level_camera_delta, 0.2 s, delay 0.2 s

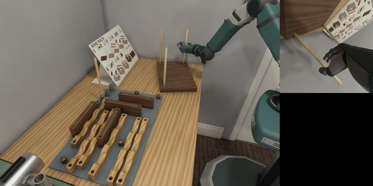R 298 469 1173, 15 -2 99, -98 12 15, 30, tips 15 24 124, 21 69 125, 4 70 125. Base. Camera 1403, -2 60 80, 100 3 0

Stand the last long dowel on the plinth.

R506492457500497500501t500500500i500501500m501500499 B500500500
